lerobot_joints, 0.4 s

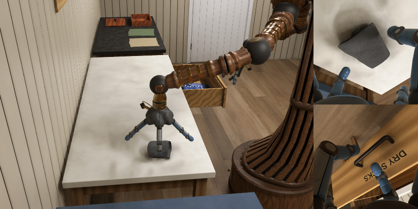R joints 95 59 -133 125 33 -52 15, 482 -257 731, 39 27 -88, 72 51 47, 40, tips 0 -30 179, 143 0 160, 0 30 179, -146 0 158. L joints 92 83 -107 63 92 -71 90, 427 908 860, 0 -1 -100, 48 -88 0, 119, tips 0 70 179, 146 0 157, 0 -69 179, -143 0 160. Torso joints 365. Base. Camera -151 1955 1689, 43 -77 -47, -87 -49 0
{"right_j1.pos": 94.8, "right_j2.pos": 58.7, "right_j3.pos": -132.6, "right_j4.pos": 124.5, "right_j5.pos": 32.5, "right_j6.pos": -52.1, "right_j7.pos": 14.8, "right_grip.pos": 20, "right_thumb_x.pos": 0.0, "right_thumb_y.pos": -29.9, "right_thumb_z.pos": 179.1, "right_index_x.pos": 143.5, "right_index_y.pos": 0.0, "right_index_z.pos": 159.9, "right_middle_x.pos": -0.2, "right_middle_y.pos": 29.7, "right_middle_z.pos": 179.1, "right_ring_x.pos": -145.9, "right_ring_y.pos": 0.0, "right_ring_z.pos": 157.7, "left_j1.pos": 92.5, "left_j2.pos": 83.0, "left_j3.pos": -107.4, "left_j4.pos": 63.3, "left_j5.pos": 91.7, "left_j6.pos": -71.5, "left_j7.pos": 90.0, "left_grip.pos": 61, "left_thumb_x.pos": 0.0, "left_thumb_y.pos": 69.6, "left_thumb_z.pos": 179.1, "left_index_x.pos": 146.0, "left_index_y.pos": 0.0, "left_index_z.pos": 157.4, "left_middle_x.pos": 0.2, "left_middle_y.pos": -69.3, "left_middle_z.pos": 178.8, "left_ring_x.pos": -143.3, "left_ring_y.pos": 0.0, "left_ring_z.pos": 160.0, "t1.pos": 365.3, "forward.pos": 0.0, "left.pos": 0.0, "turn_left.pos": 0.0}

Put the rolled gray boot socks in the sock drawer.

{"right_j1.pos": 94.8, "right_j2.pos": 58.7, "right_j3.pos": -132.6, "right_j4.pos": 124.5, "right_j5.pos": 32.5, "right_j6.pos": -52.0, "right_j7.pos": 14.7, "right_grip.pos": 21, "right_thumb_x.pos": 0.0, "right_thumb_y.pos": -30.0, "right_thumb_z.pos": 179.1, "right_index_x.pos": 146.8, "right_index_y.pos": 0.0, "right_index_z.pos": 156.6, "right_middle_x.pos": -0.1, "right_middle_y.pos": 29.0, "right_middle_z.pos": 178.6, "right_ring_x.pos": -145.9, "right_ring_y.pos": 0.0, "right_ring_z.pos": 157.8, "left_j1.pos": 91.2, "left_j2.pos": 79.6, "left_j3.pos": -107.7, "left_j4.pos": 59.8, "left_j5.pos": 89.6, "left_j6.pos": -69.6, "left_j7.pos": 88.4, "left_grip.pos": 61, "left_thumb_x.pos": 0.0, "left_thumb_y.pos": 69.5, "left_thumb_z.pos": 179.1, "left_index_x.pos": 146.1, "left_index_y.pos": 0.0, "left_index_z.pos": 157.3, "left_middle_x.pos": 0.2, "left_middle_y.pos": -69.9, "left_middle_z.pos": 178.8, "left_ring_x.pos": -146.9, "left_ring_y.pos": 0.0, "left_ring_z.pos": 156.4, "t1.pos": 365.5, "forward.pos": -0.1, "left.pos": -0.2, "turn_left.pos": 0.0}
